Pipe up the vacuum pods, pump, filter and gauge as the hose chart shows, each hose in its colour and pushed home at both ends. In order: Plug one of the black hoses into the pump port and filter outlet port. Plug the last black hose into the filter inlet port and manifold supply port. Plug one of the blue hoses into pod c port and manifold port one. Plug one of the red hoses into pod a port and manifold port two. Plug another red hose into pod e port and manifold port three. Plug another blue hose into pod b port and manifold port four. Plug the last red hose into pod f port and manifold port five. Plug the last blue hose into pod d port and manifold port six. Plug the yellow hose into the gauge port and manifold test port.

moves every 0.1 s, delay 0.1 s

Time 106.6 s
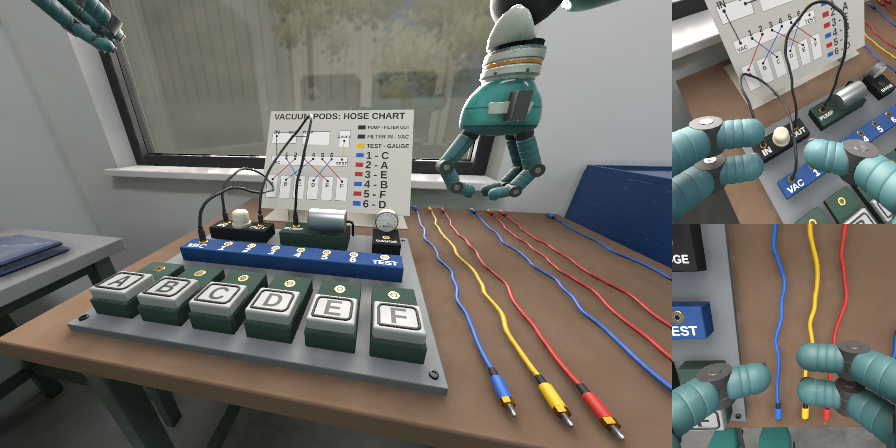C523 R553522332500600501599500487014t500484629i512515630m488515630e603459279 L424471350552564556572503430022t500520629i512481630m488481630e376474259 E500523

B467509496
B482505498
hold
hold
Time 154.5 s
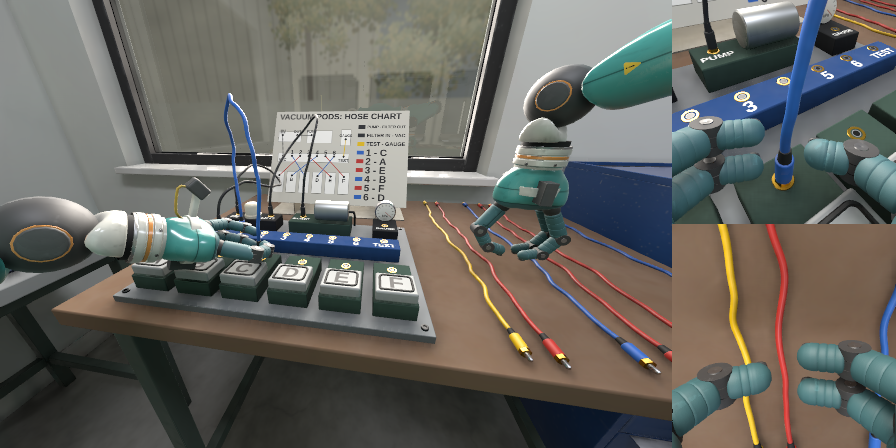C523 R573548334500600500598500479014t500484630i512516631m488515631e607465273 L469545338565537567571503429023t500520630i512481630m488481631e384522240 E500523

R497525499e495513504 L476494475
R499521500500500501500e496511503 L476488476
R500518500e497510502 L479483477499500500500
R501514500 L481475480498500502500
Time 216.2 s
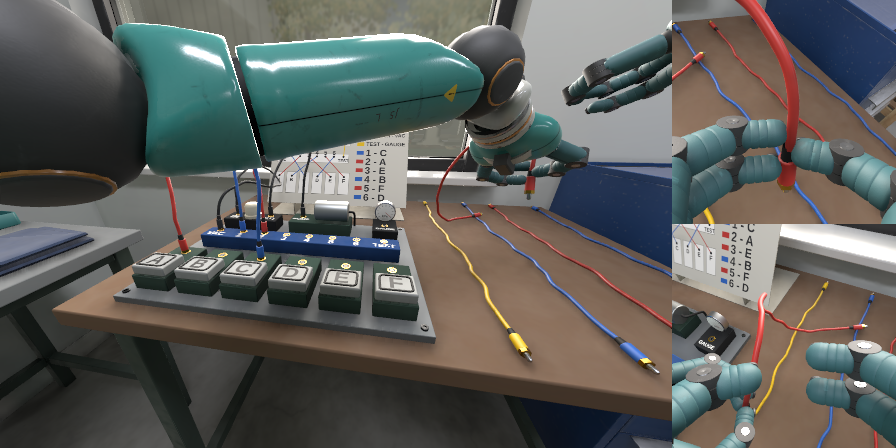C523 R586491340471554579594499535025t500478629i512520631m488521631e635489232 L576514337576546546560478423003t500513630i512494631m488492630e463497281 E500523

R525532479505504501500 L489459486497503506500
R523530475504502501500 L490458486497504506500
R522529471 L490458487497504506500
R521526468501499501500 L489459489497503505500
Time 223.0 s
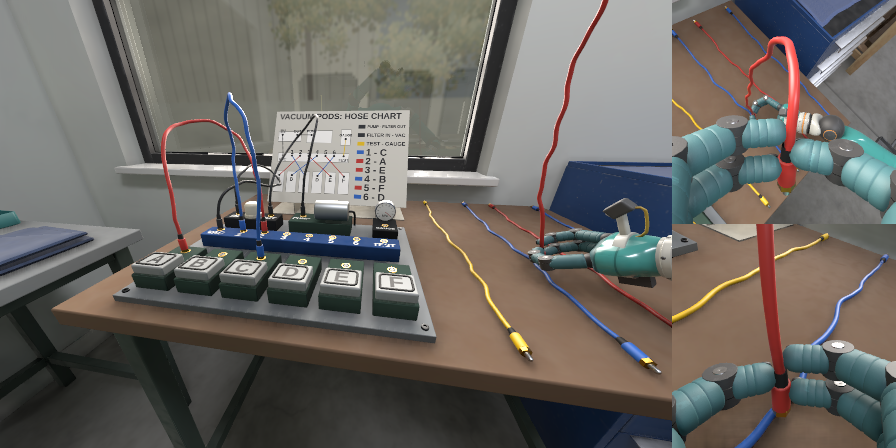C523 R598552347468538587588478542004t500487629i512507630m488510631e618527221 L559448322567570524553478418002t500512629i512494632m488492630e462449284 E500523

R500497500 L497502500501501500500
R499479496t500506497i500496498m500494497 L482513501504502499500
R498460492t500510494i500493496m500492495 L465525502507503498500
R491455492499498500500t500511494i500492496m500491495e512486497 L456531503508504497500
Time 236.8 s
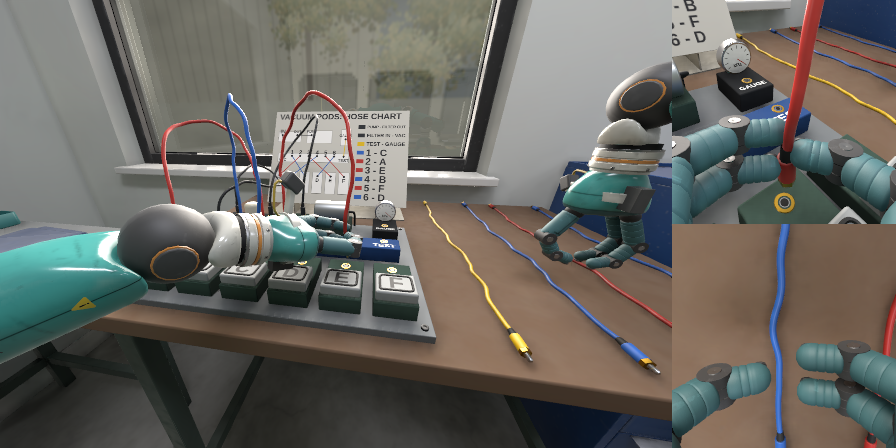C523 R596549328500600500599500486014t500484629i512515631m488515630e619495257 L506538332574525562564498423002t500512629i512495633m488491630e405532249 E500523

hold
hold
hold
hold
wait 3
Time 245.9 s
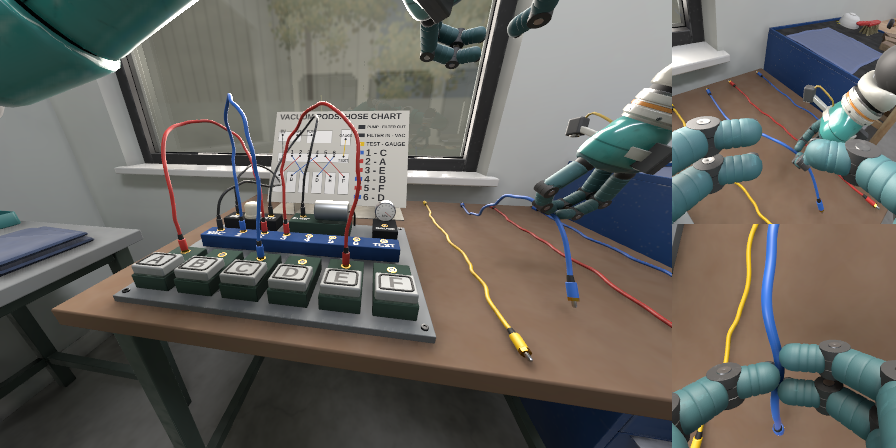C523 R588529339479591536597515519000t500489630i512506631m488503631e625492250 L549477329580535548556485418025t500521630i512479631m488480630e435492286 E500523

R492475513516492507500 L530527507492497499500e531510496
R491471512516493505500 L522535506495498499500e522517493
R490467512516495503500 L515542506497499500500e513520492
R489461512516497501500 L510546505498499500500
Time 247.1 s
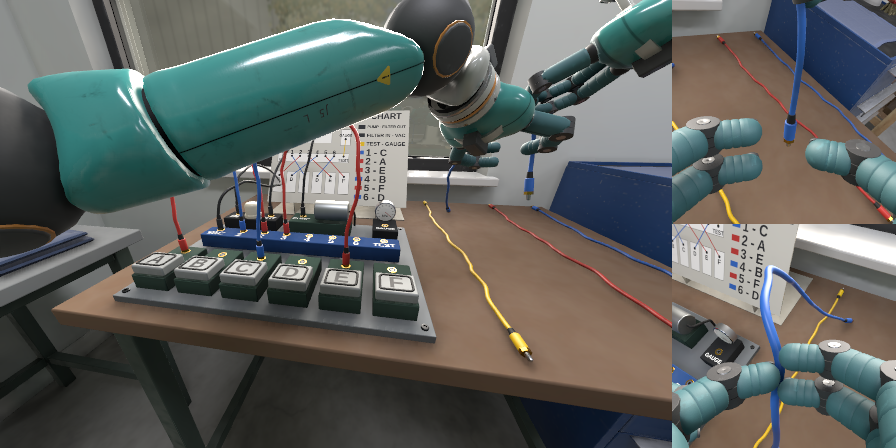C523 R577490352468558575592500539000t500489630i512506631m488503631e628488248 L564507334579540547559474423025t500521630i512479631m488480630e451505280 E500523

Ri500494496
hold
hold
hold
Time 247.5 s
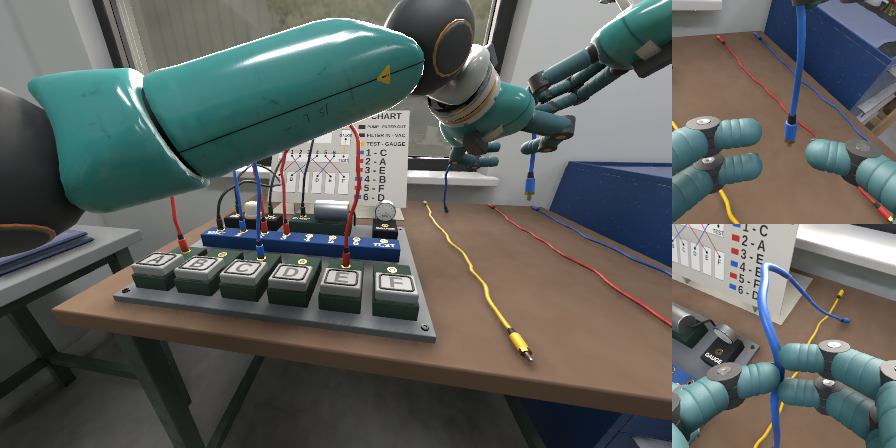C523 R577490351468558575592500539000t500489630i512505631m488503631e628488248 L564507334579540547559475423025t500521630i512479631m488480630e451505280 E500523

hold
hold
L510507504502504498500
L521514507503507495500
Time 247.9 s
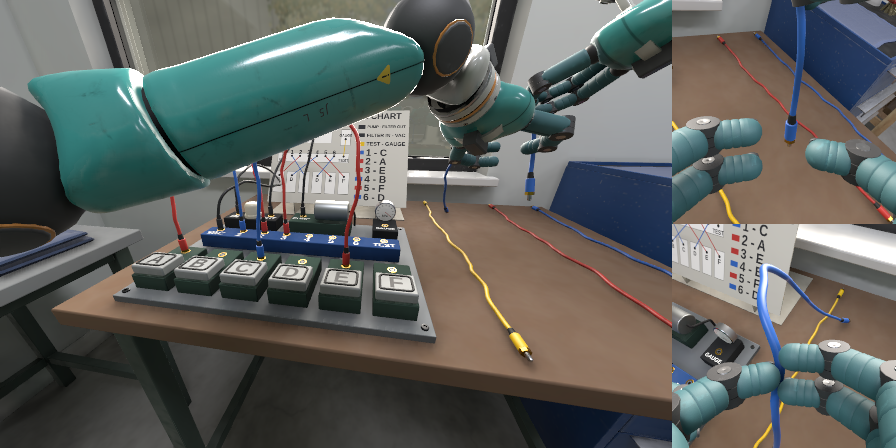C523 R577491351468558575592500539000t500489630i512505631m488503631e628488248 L565507334579539546558475423025t500521630i512479631m488480630e451505280 E500523

L523516508502507495500
L520513507502505496500
L517510507502504497500
L516508506501503498500
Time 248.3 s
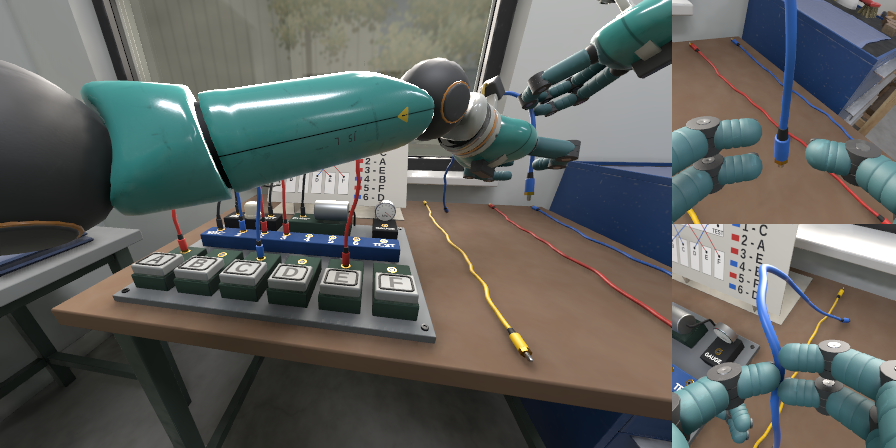C523 R577491351468558575592500539000t500489630i512505631m488503631e628488247 L574514337586533540549474417025t500521630i512479631m488480630e457503280 E500523

L514506507
L512505505
L507503503
hold
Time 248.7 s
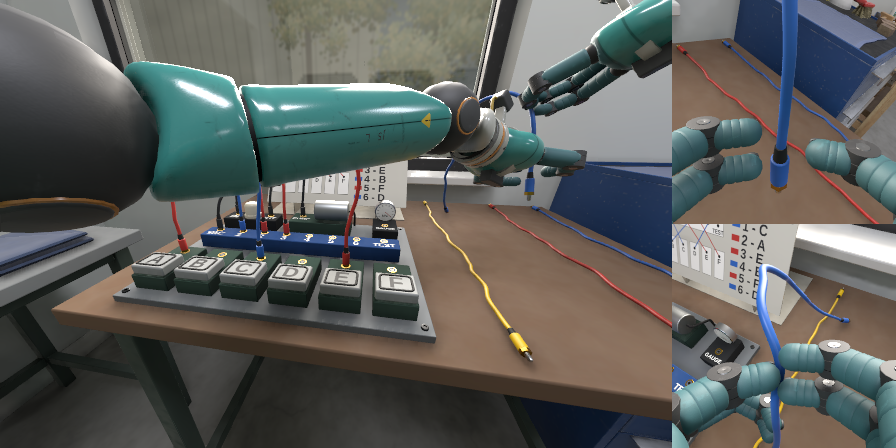C523 R577491351468558575592500539000t500489630i512505631m488503631e628488248 L580516339587532538547474416025t500521630i512479631m488480630e464500279 E500523

hold
hold
hold
hold
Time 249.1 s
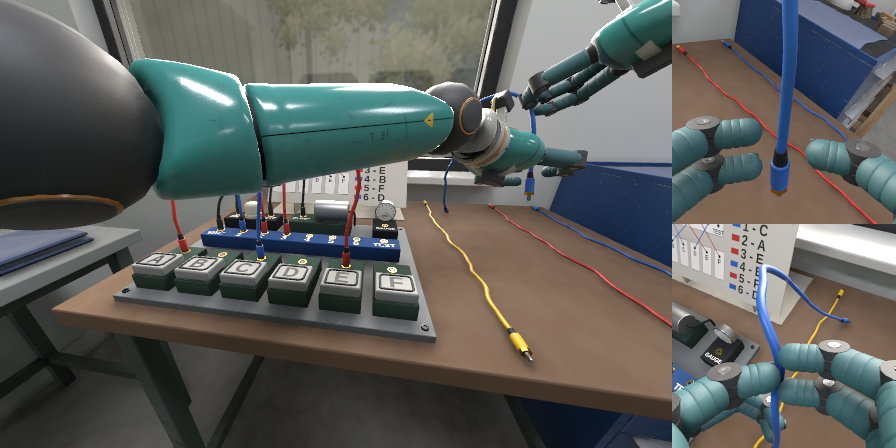C523 R577491351468558575592500539000t500489630i512505631m488503631e628488248 L580516340587532538547474416025t500521630i512479631m488480630e465500279 E500523

L499501500
L499502500499500499500t500495500i500504500m500504500
Li500505500m500505500
Lt500495500i500505500
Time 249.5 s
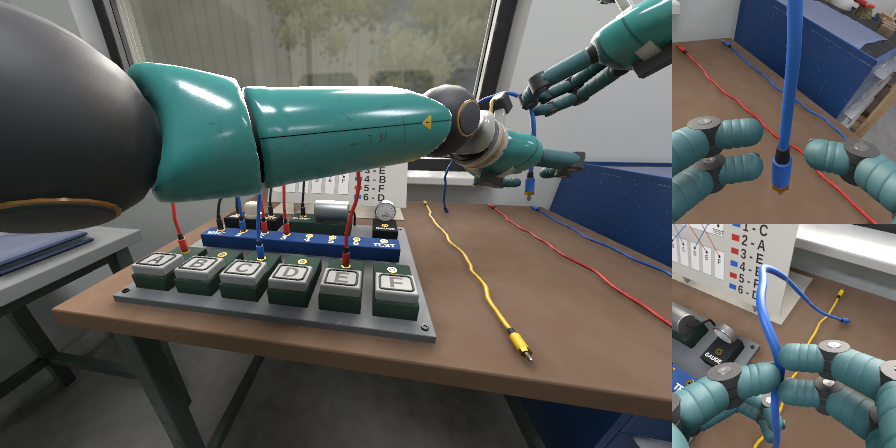C523 R577491351468558575592500539000t500489630i512505631m488503631e628488248 L580516340587531538547473416021t500519630i512481631m488481630e465500279 E500523

Rt500507496 Lt500497500i500505500m500505500
Lt500498500i500505500m500505500
Lt500497500i500505500m500505500
Lt500497500i500505500m500505500
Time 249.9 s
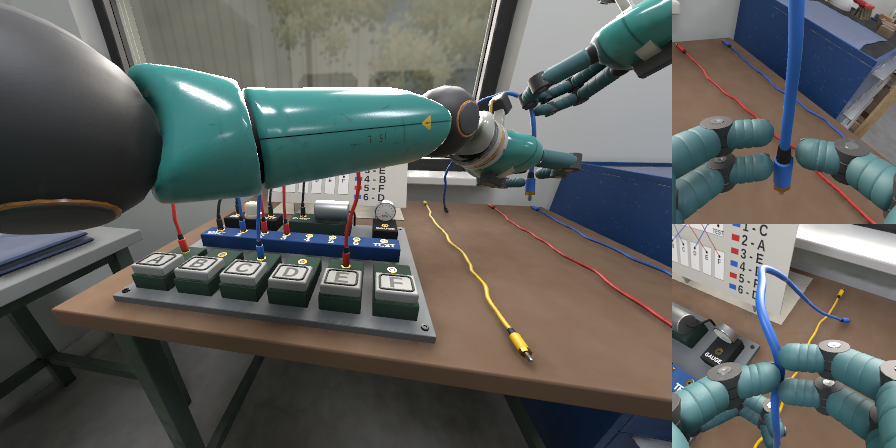C523 R577491351468558575592500539000t500489630i512505631m488503631e628488248 L580516340587531538547473416011t500515630i512487631m488487631e465500279 E500523

Lt500496500i500505500m500505500
Lt500501500i500505500m500501500
Li500505500m500499500
Li500506499
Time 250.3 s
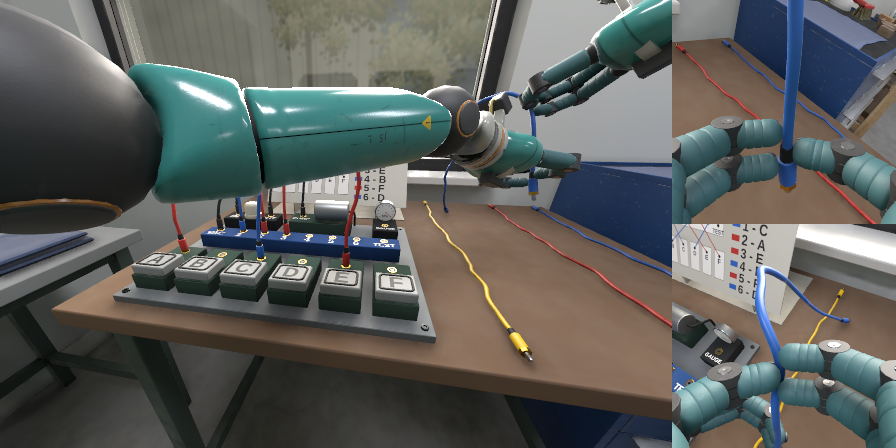C523 R577491351468558575592500539000t500489630i512505631m488503631e628488248 L580516340587531538547473416006t500514630i512492631m488490631e465500279 E500523

Li500506499
Li500506499
Lt500496499i500502499m500502499
Lt500494497i500502497m500504498
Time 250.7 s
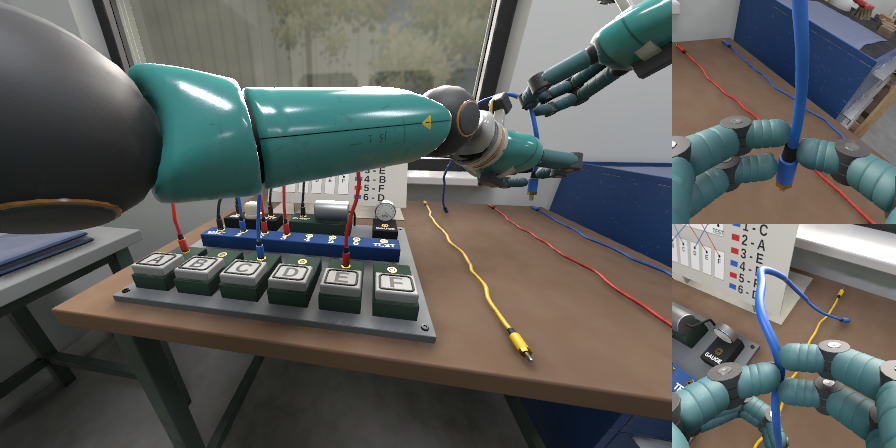C523 R577491351468558575592500539000t500489630i512505631m488503631e628488248 L580516340587531538547473416006t500516630i512496632m488489631e465500279 E500523

hold
Li500503498
hold
hold
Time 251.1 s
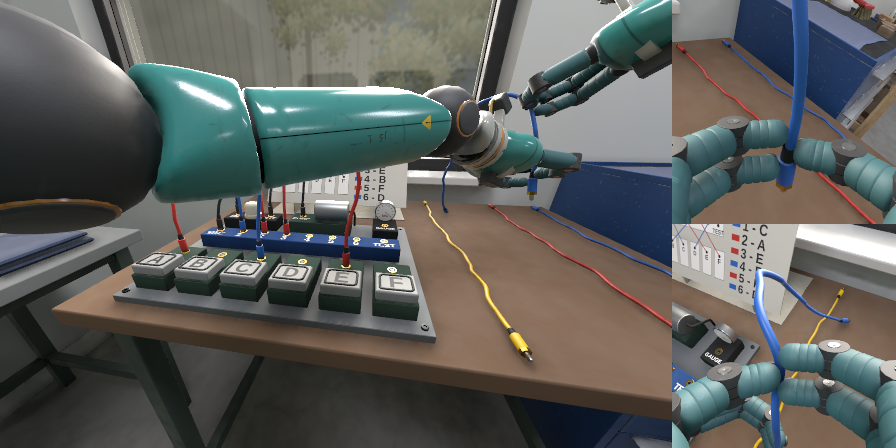C523 R577491351468558575592500539000t500489630i512505631m488503631e628488248 L580516340587531538547473416004t500514630i512494631m488491630e465500279 E500523

hold
hold
Lt500497498i500502498m500501499
Lt500502499i500494499m500496500
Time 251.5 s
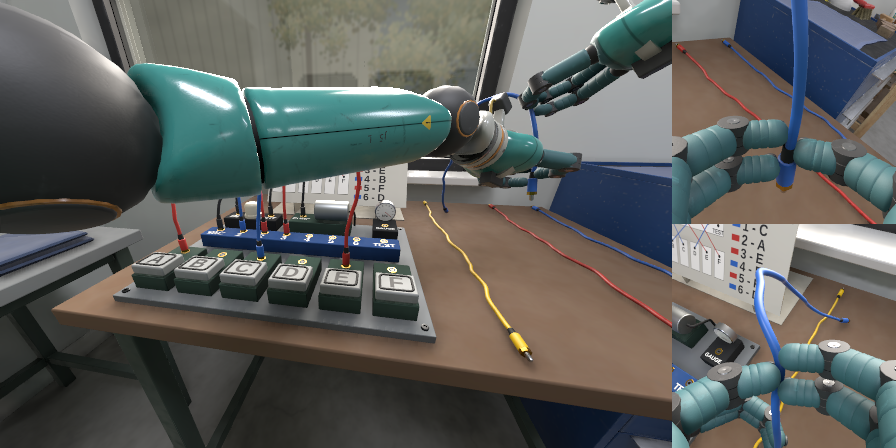C523 R577491351468558575592500539000t500489630i512505631m488503631e628488248 L580516340587531538547473416004t500514630i512494631m488491630e465500279 E500523

Lt500507501i500487500m500491501
Lt500508501i500486500m500490500
Lt500506500m500492500
hold
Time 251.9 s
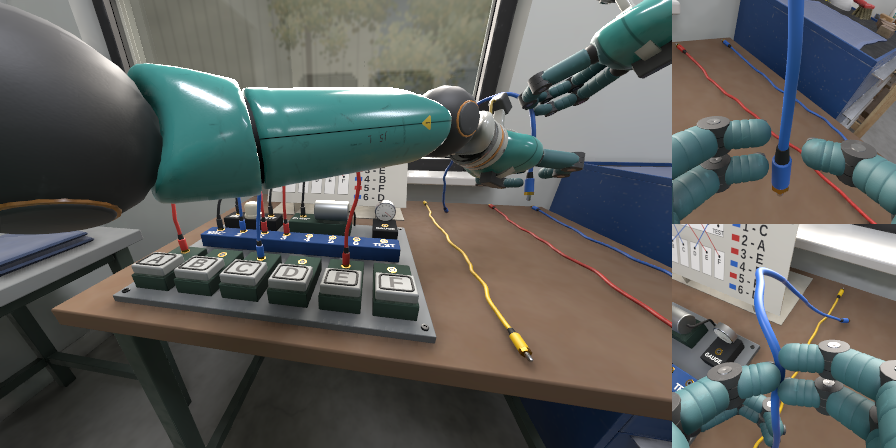C523 R577491351468558575592500539000t500489630i512505631m488503631e628488248 L580516340587531538547473416021t500520630i512483631m488482631e465500279 E500523

hold
hold
hold
hold
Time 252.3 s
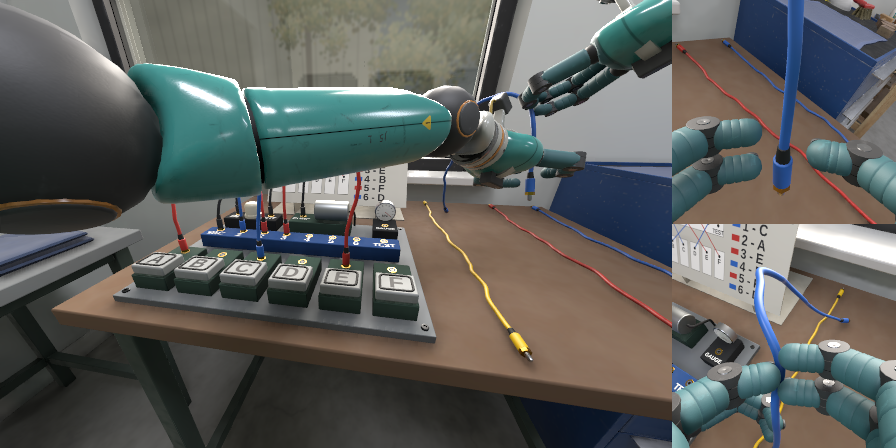C523 R577491352468558575592500539000t500489630i512505631m488503631e628488248 L580516340587531538547473416025t500522629i512479631m488479630e465500279 E500523

hold
L500501499500498502500
L499501500499495504500
hold
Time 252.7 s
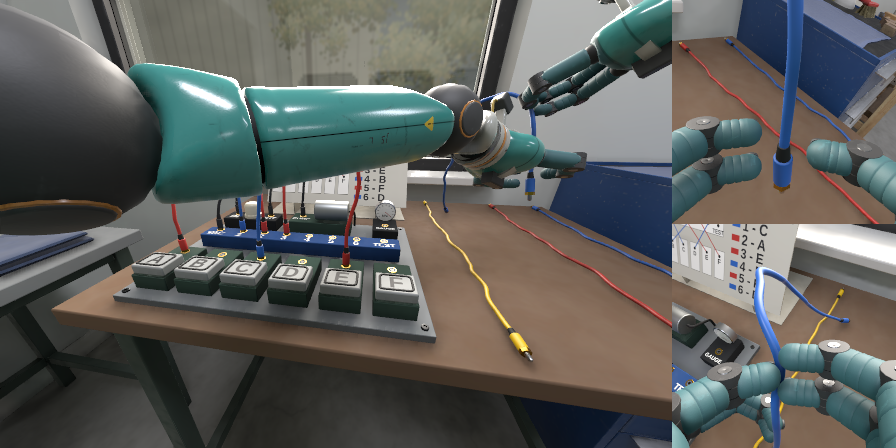C523 R577491351468558575592500539000t500489630i512505631m488503631e628488247 L580517339586533540549474417025t500522629i512479631m488479630e465500279 E500523

hold
hold
Lt500495500i500504500m500504500
Lt500494500i500505500m500505500
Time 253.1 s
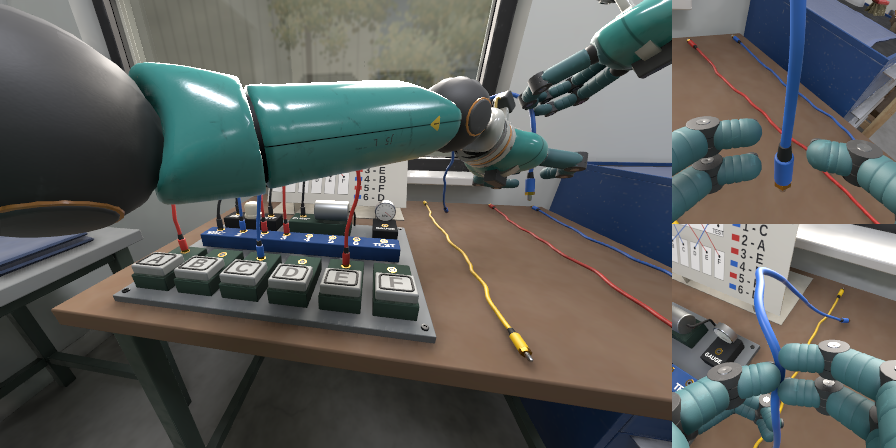C523 R577491351468558575592500539000t500489630i512505631m488503631e628488247 L580517340584534542551474418025t500522629i512479631m488479630e465500279 E500523

Li500505500
Lt500497500i500505500m500505500
Lt500498500i500505500m500505500
Lt500498500i500505500m500505500
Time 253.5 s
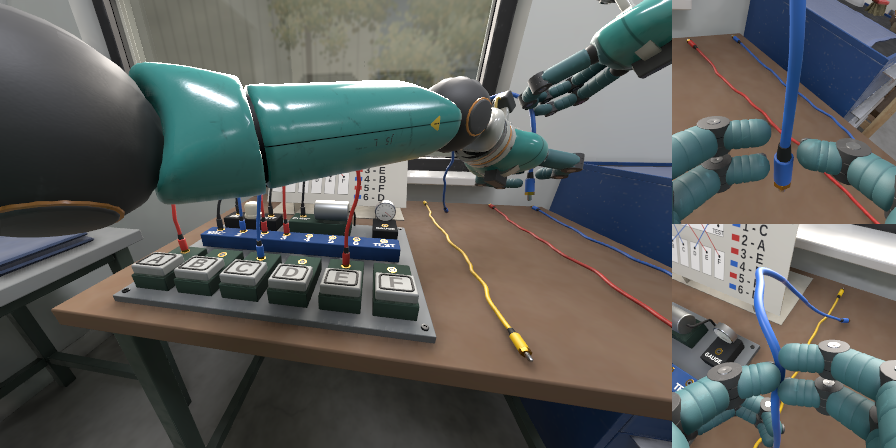C523 R577491351468558575592500539000t500489630i512505631m488503631e628488248 L580517340584534542551474418014t500516629i512485631m488485630e465500279 E500523

Lt500497500i500505500m500505500
Lt500496500i500505500m500505500
Lt500496500i500505500m500505500
Lt500501500i500505500m500500499
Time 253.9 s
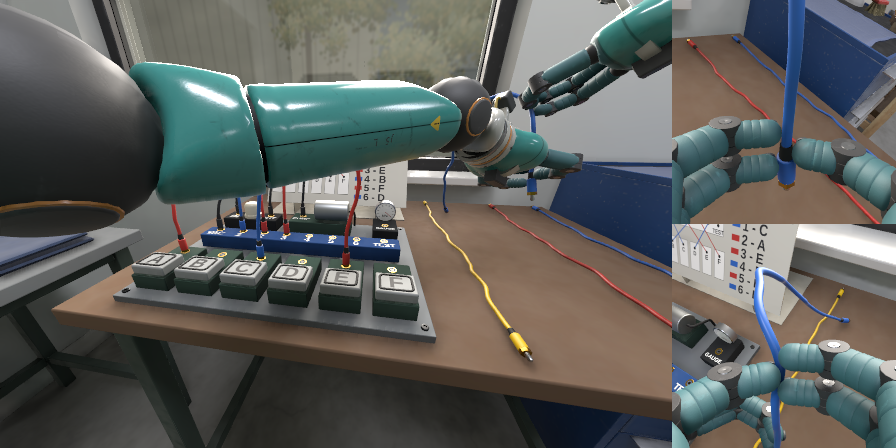C523 R577491351468558575592500539000t500489629i512505631m488503631e628488248 L580517340584534542551474418006t500513630i512491631m488490631e465500279 E500523

Li500505500m500499500
Li500506499
Li500506499
Lt500497499i500501499m500501500
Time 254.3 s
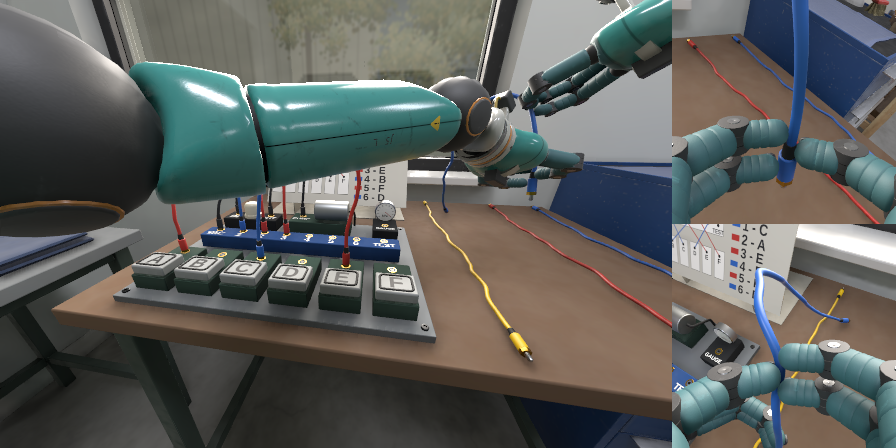C523 R577491351468558575592500539000t500489630i512505631m488503631e628488248 L580517340584534542551474418006t500515630i512495631m488490631e465500279 E500523

Lt500495498i500502498m500503499
Lt500494497i500503497m500504498
Lt500495498
hold
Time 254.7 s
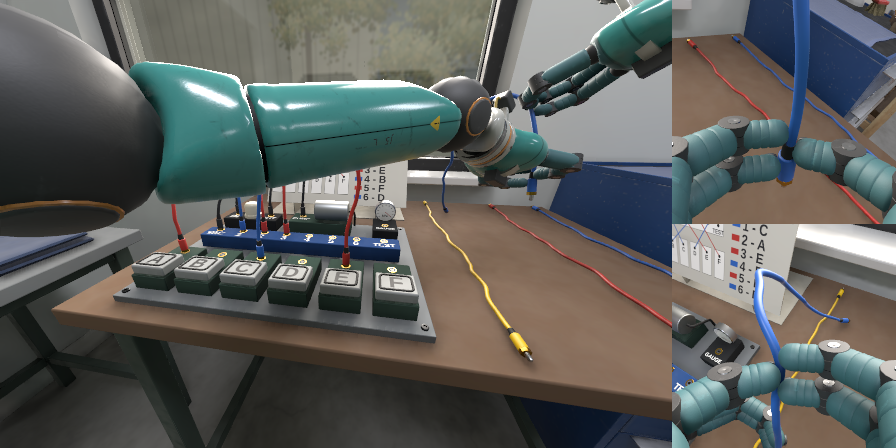C523 R577491351468558575592500539000t500489629i512505631m488503631e628488247 L580517340584534542551474418004t500514630i512495631m488491631e465500279 E500523

hold
Li500504498
Lt500497498i500502498m500501499
Lt500501499i500495499m500496500
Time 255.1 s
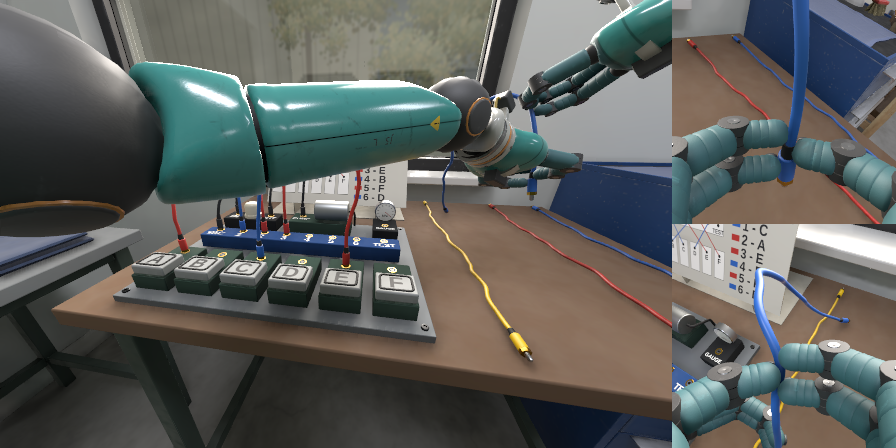C523 R577491351468558575592500539000t500489629i512505631m488503631e628488248 L580517340584534542551474418004t500513630i512494631m488491630e465500279 E500523

Lt500507500i500488499m500490500
Lt500509501i500486499m500489500
Lt500507500i500489500
hold
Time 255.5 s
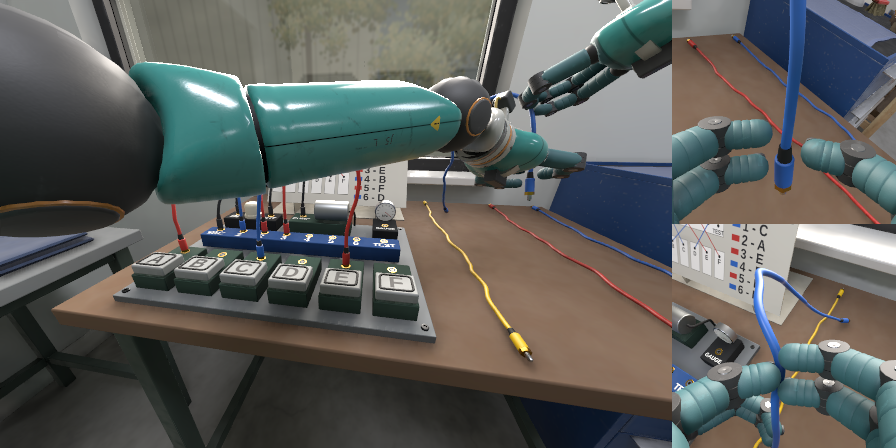C523 R577491352468558575592500539000t500489629i512505631m488503631e628488248 L580517340584534542551474418020t500520630i512483630m488482630e465500279 E500523

hold
hold
hold
hold
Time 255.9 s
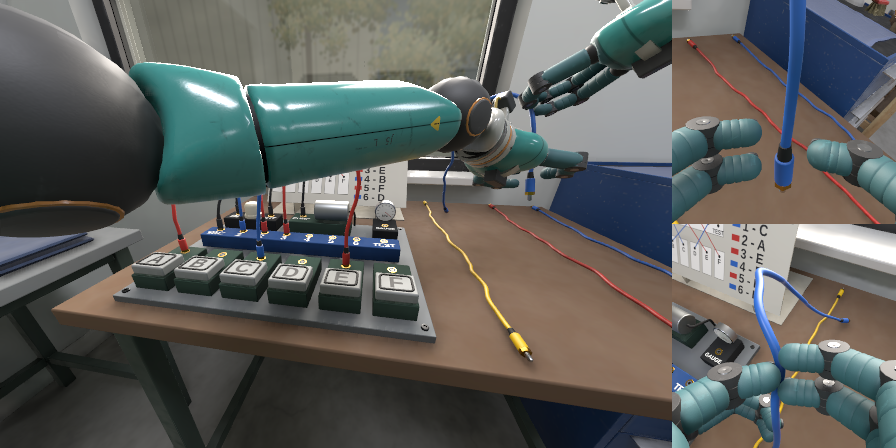C523 R577491352468558575592500539000t500489629i512505631m488503631e628488248 L580517340584534542551474418026t500522629i512479630m488479630e465500279 E500523

hold
hold
hold
hold
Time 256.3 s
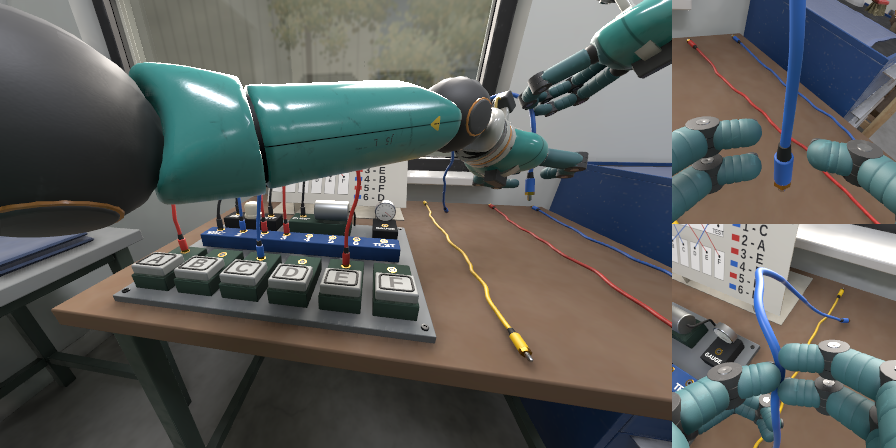C523 R577491351468558575592500539000t500489629i512505631m488503631e628488248 L580517340584534542551474418026t500522629i512479630m488479630e465500279 E500523

L501500500500498500500
L502500500500496500500
hold
hold
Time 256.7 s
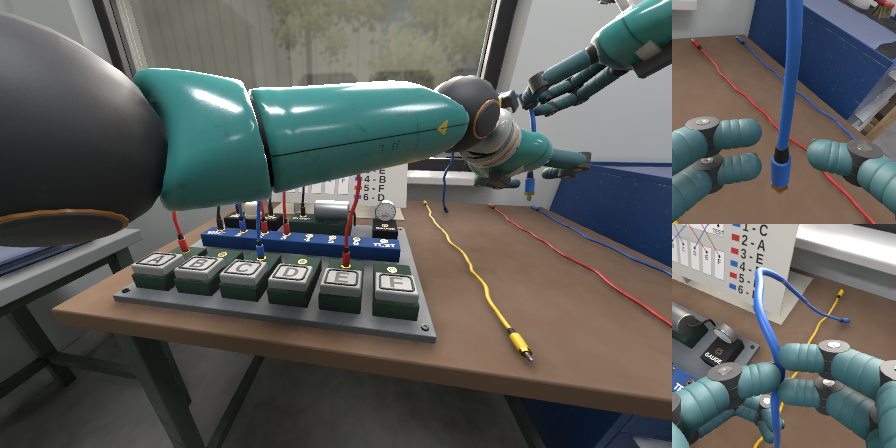C523 R577491351468558575592500539000t500489629i512505631m488503631e628488248 L580517340583534544554474420026t500522629i512479630m488479630e466501278 E500523

hold
Lt500495500i500504500m500504500
Lt500494500i500505500m500505500
hold
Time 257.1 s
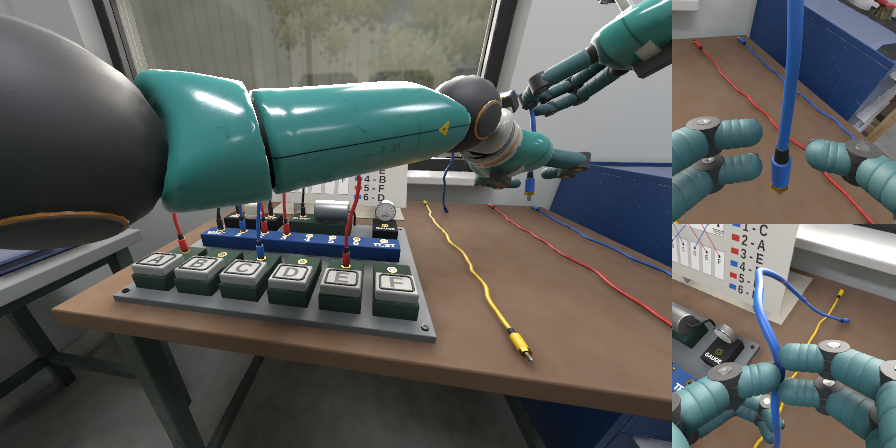C523 R577491351468558575592500539000t500489629i512505631m488503631e628488248 L580517340583534544554474420022t500520629i512481630m488481630e466501278 E500523

Lt500497500i500505500m500505500
Lt500498500i500505500m500505500
Lt500498500i500505500m500505500
Lt500497500i500505500m500505500
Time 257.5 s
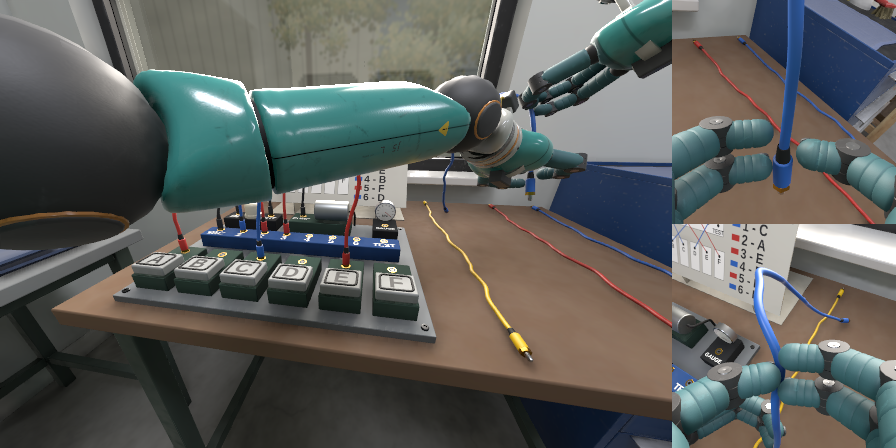C523 R577491351468558575592500539000t500489629i512505631m488503631e628488247 L580517340583534544554474420012t500516629i512487630m488487631e466501278 E500523

Lt500496500i500505500m500505500
Lt500496500i500505500m500505500
Lt500501500i500505500m500500499
Li500505500m500499499
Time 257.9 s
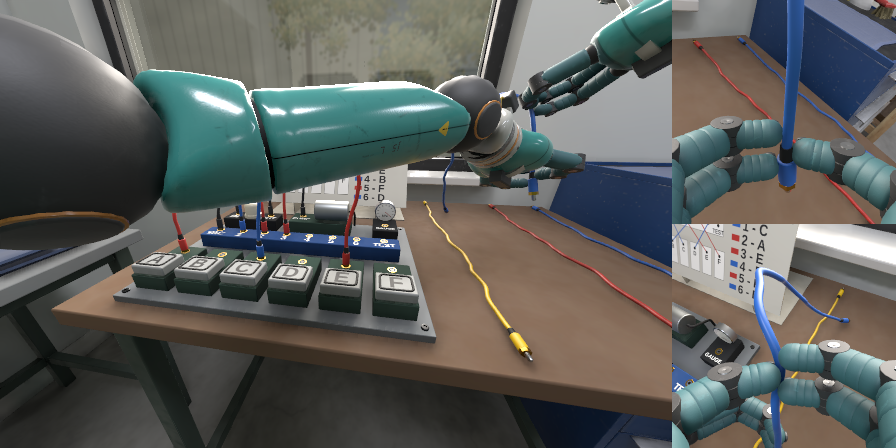C523 R577491351468558575592500539000t500489629i512505631m488503631e628488248 L580517340583534544554474420005t500513630i512491631m488490632e466501278 E500523

Li500506499
Li500506499
Lt500498499i500503499
Lt500496498m500502499
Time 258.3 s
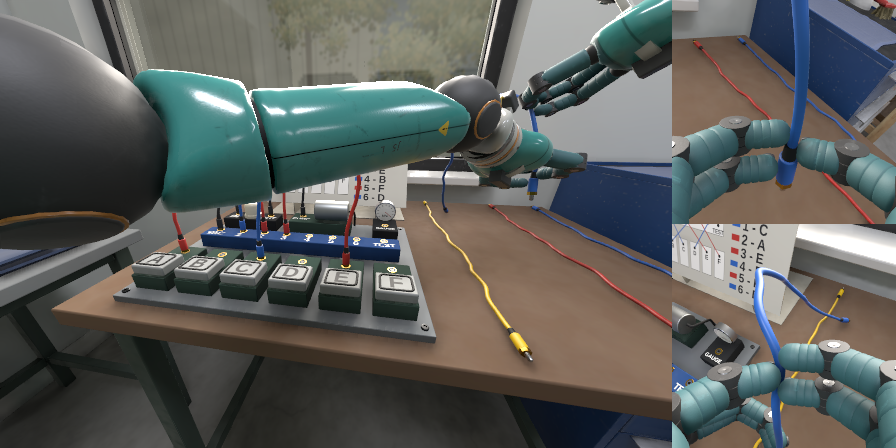C523 R577491351468558575592500539000t500489629i512505631m488503631e628488248 L580517340583534544554474420006t500516630i512496631m488489630e466501278 E500523

Lt500494498i500502498m500503499
hold
Lt500495498
Li500504498
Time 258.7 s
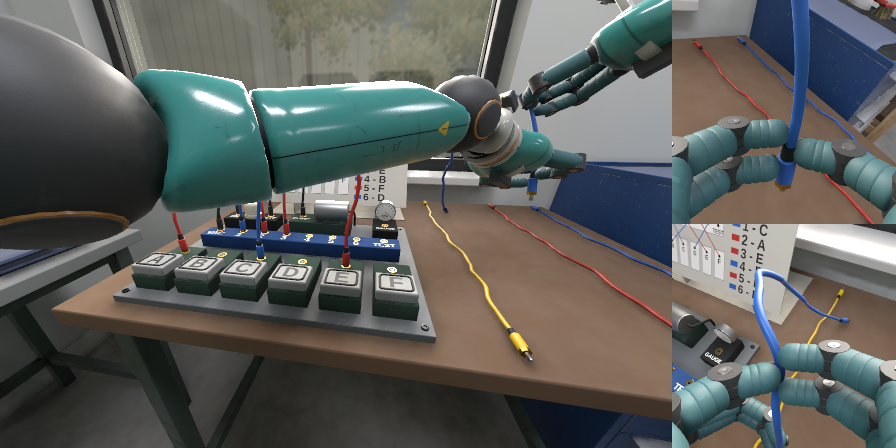C523 R577491351468558575592500539000t500489629i512505631m488503631e628488247 L580517340583534544554474420004t500514630i512495631m488490630e466501278 E500523

hold
hold
Rt500505497i500496497m500496497 Lt500493496i500506497m500505498
Rt500499499i500503499m500504499 Lt500489494i500509495m500508496
Rt500492500i500512499m500514500 Lt500488493i500510494m500508496
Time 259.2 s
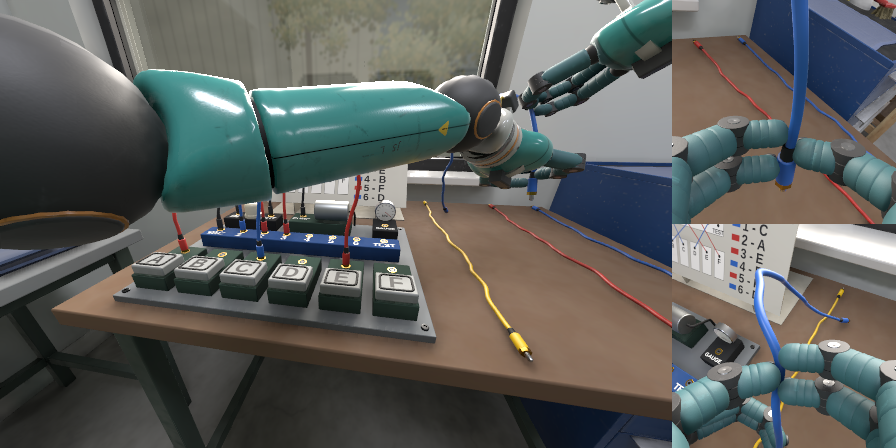C523 R577491351468558575592500539000t500489629i512506631m488504631e628488247 L580517340583534544554474420004t500513630i512495631m488491630e466501278 E500523

Rt500489501i500515500m500516500 Lm500508496
Rt500490501i500512500m500514500
Rt500495500m500507500
hold
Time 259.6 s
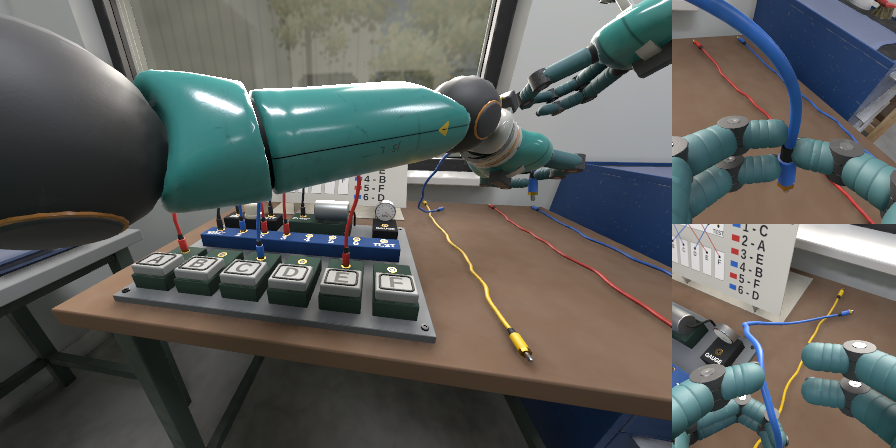C523 R577491352468558575592500539023t500479630i512519631m488519630e628488248 L580517340583534544554474420003t500513630i512494631m488491630e466501278 E500523

Li500511494
hold
hold
hold
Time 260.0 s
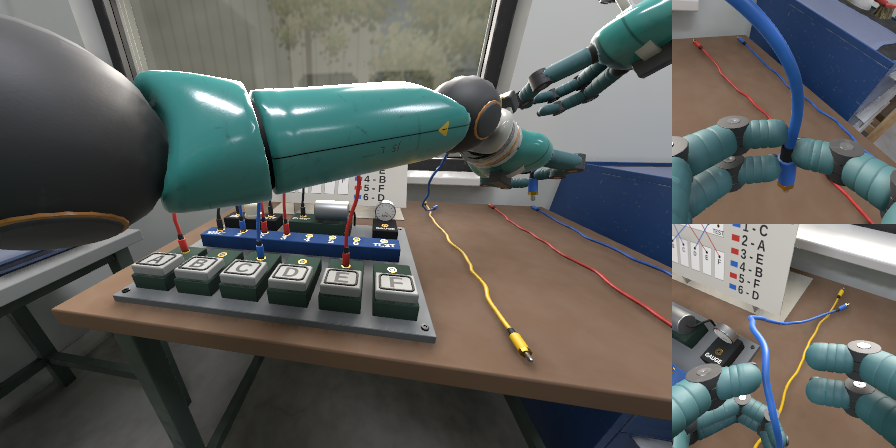C523 R577491351468558575592500539025t500478629i512520630m488520630e628488247 L580517340583534544554474420003t500513630i512495631m488491630e466501278 E500523

hold
R504497493e503501494
R512492481501501500500
R519494474502502500500
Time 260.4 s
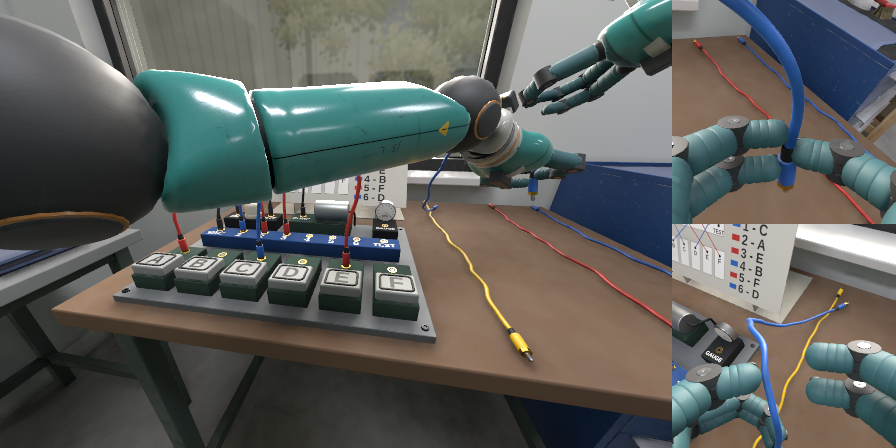C523 R578490349468557575592500539025t500478629i512520630m488520630e628488246 L580517340583534544554474420003t500513630i512495631m488491630e466501278 E500523

R523504475503502501500 L500500499
R525515479504502501500 L497491496498499502500
R526524482504502501500 L492474489496498506500
R526529481504502501500e508516460 L488461483494498508500
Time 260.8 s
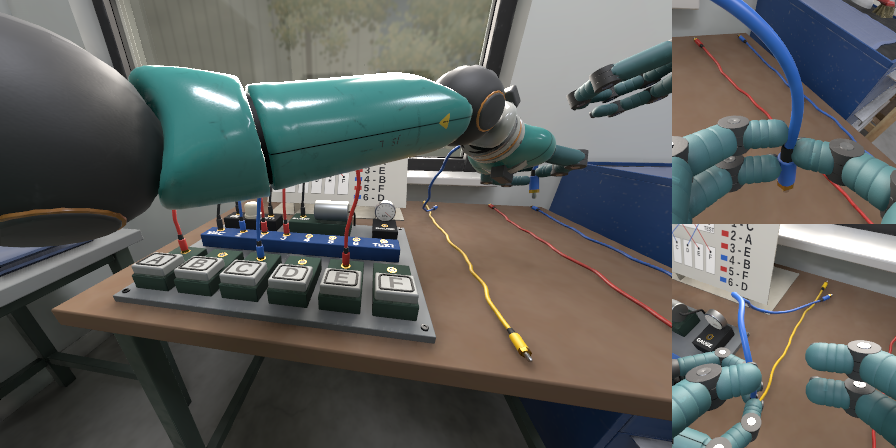C523 R588493339470553579593499536025t500478629i512520630m488520630e635487232 L579514338582537544555473421003t500513630i512495631m488491630e465501278 E500523

R525530478504502501500 L487458481494498508500
R523529473503501501500 L487459482494499509500
R522528469502500501500 L487458483494500509500m500508496
R520526465501500501500 L487458484495501508500
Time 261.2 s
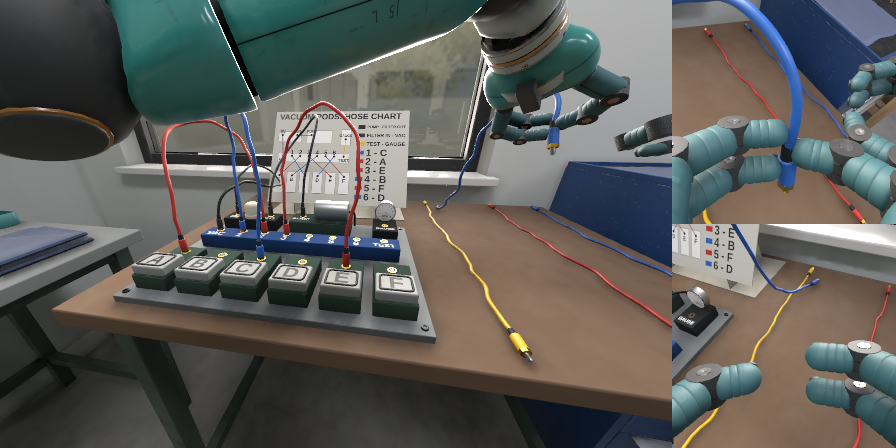C523 R598505329471549582594498534025t500478629i512520630m488520630e638494214 L573497331575551543561474425003t500513630i512494631m488491630e462492283 E500523

R518525463501500501500 L486459487496502508500
R518524462e492516455 L486460489497505508500t500488493
R517523462500499501500 L486460492498507507500
R513518471 L486461494499508507500e501470502
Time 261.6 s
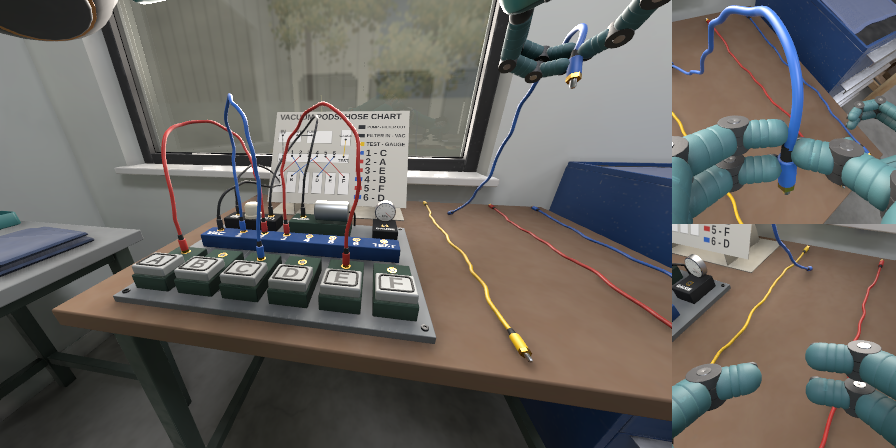C523 R607516313470547583594499534025t500478629i512520630m488520630e636500194 L567480325570561537560477423003t500513630i512494631m488492630e460477286 E500523

R506509486 L486462494499508507500
R501502497500500501500 L488464495499507506500
R500500501 L490466497499506505500
L492472497499505504500
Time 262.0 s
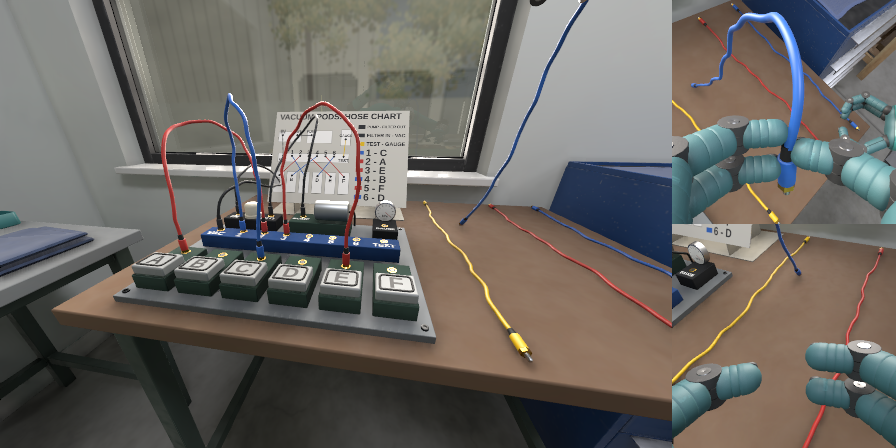C523 R609519307469547583594500535025t500478629i512520630m488520630e634503185 L561464323567568529553482417002t500512630i512494632m488492630e460464286 E500523

L495476497500503502500
L497479499500502501500
L499481500
L500483500
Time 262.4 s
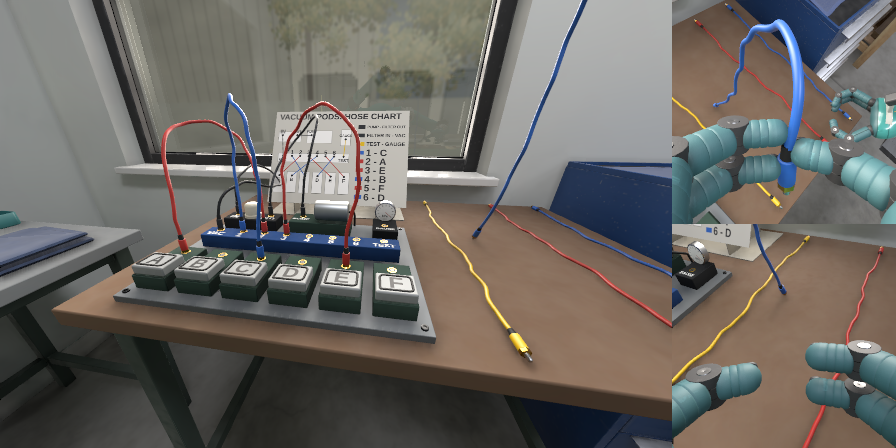C523 R609520307469547583594500535025t500478629i512520630m488520630e634503185 L559454322566571525550483415002t500512630i512494632m488492630e462455285 E500523

L500485500
L500488500
L500494499
hold
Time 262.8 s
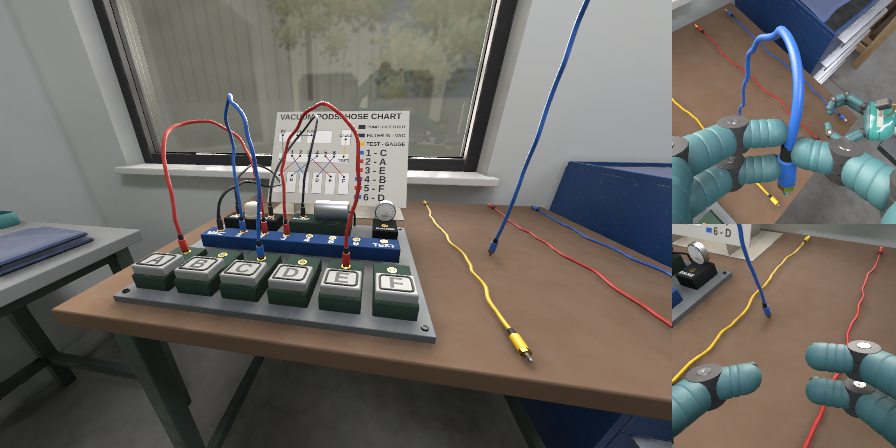C523 R609520307469547583594500535025t500478629i512520630m488520630e634503185 L559448322566571525550483415002t500512630i512494632m488492630e463450284 E500523

hold
hold
hold
hold
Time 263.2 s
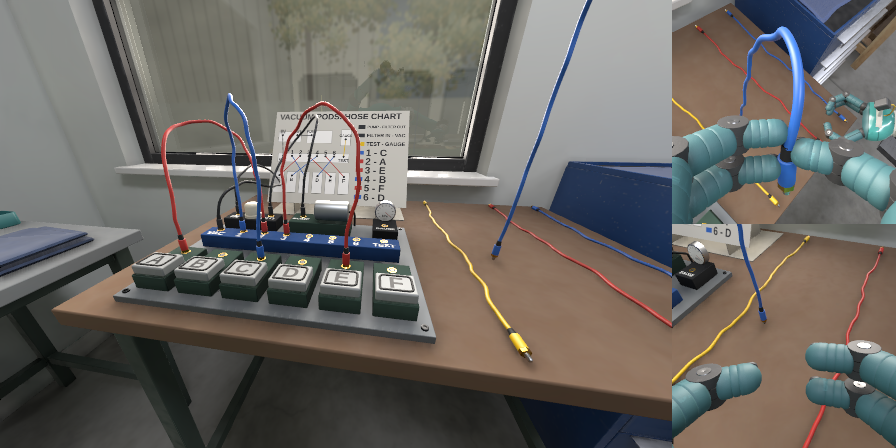C523 R609520307469547583594500535025t500478629i512520630m488520630e634503185 L559448322566571525550483415002t500512630i512494632m488492630e464449283 E500523

hold
hold
hold
hold
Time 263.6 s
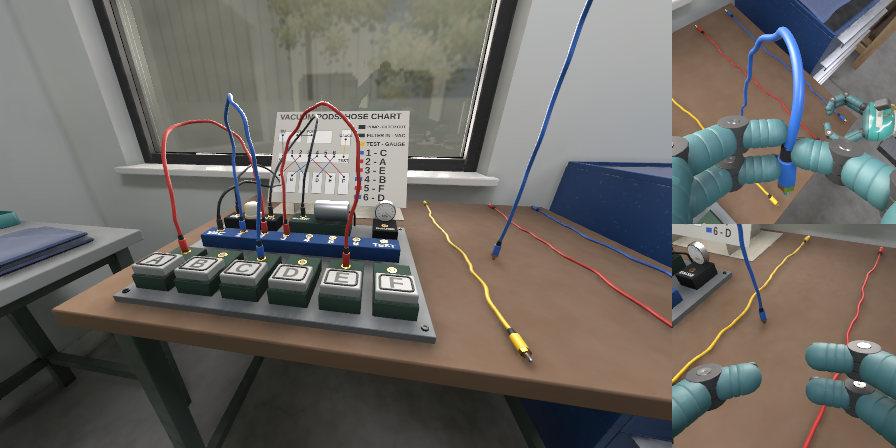C523 R609520307469547583594500535025t500478629i512520630m488520630e634503185 L559448322566571525550483415002t500512630i512494632m488492630e464449283 E500523

R490513511503499501500
R481527522506499502500
R477532527507499503500
R477531526508499503500
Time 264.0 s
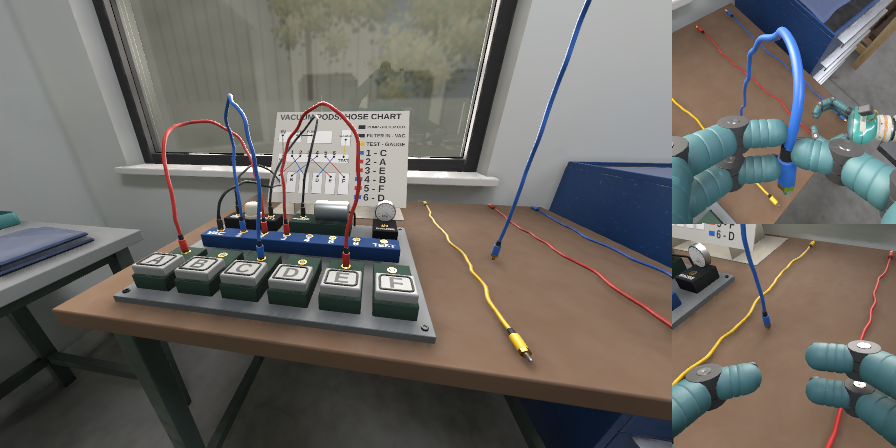C523 R604527314467541585593500536025t500478629i512520630m488520630e632508189 L559448322566571525550483415002t500512630i512494632m488491630e464449284 E500523

R477531526508499502500
R478530526507499502500
R479526527505499502500
R481523527504499502500
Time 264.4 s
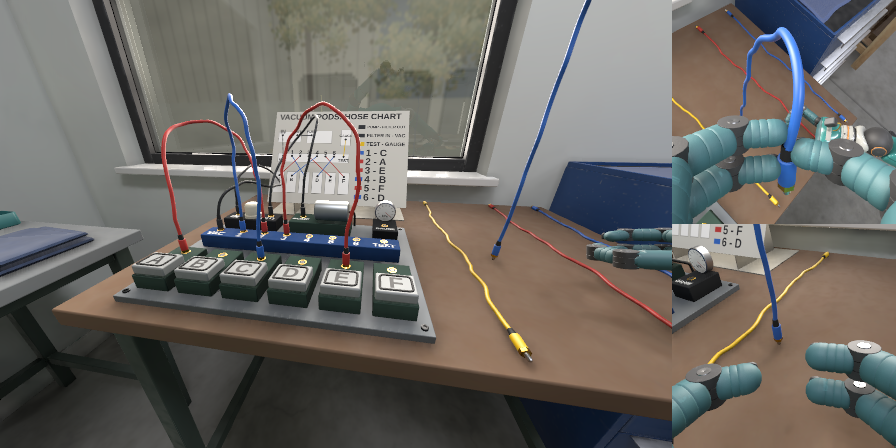C523 R594540325464531588593500538025t500478629i512520630m488520630e625522198 L559448322566571525550483415002t500512630i512494632m488492630e464449284 E500523

R483519528503499501500
R485514527
R491507517501500500500
hold
